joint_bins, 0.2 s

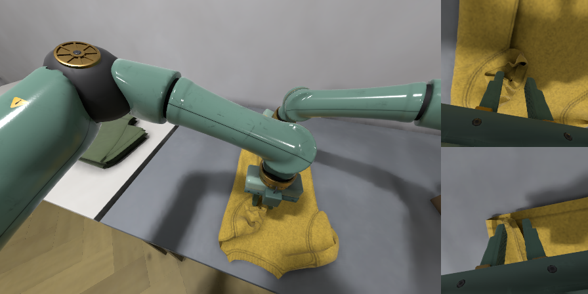R joints 120 36 -118 93 100 -54 94, 656 -167 43, 41 21 -89, -27 -90 -33, 24. L joints 122 -10 -107 96 129 -82 110, 390 -113 42, 0 -1 -100, -23 -97 1, 31. Torso joints 188. Base. Head 0 45. Camera 218 0 422, 71 0 -71, 0 -100 0

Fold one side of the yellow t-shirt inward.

135 130 124 130 135 128 124 65 132 129 131 128 134 125 128 73 129 128 128 128 128 128
